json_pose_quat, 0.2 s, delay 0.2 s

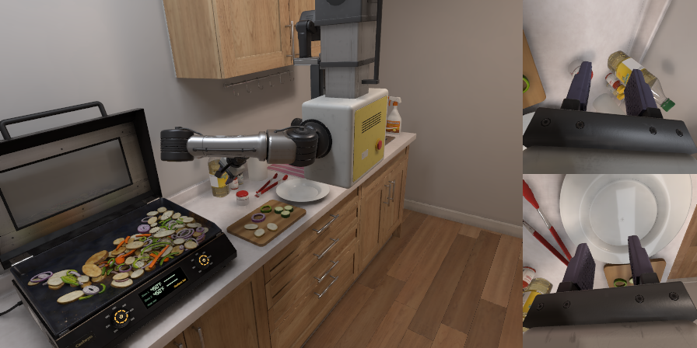R 358 -252 1076, 0 0 -100, -100 -1 0, 44. L 469 169 1126, 62 0 -79, 79 0 62, 44. Base. Camera -506 1042 1674, 61 -69 -39, -77 -63 -8
{"right": {"position": [0.358, -0.252, 1.076], "rotation": [0.000, -0.709, 0.705, -0.001], "gripper": 0.044}, "left": {"position": [0.469, 0.169, 1.126], "rotation": [0.231, 0.669, 0.668, 0.230], "gripper": 0.044}, "base": [0.000, 0.000, 0.000]}

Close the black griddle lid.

{"right": {"position": [0.358, -0.251, 1.076]}, "left": {"position": [0.497, 0.233, 1.192], "rotation": [0.241, 0.666, 0.662, 0.243], "gripper": 0.050}}
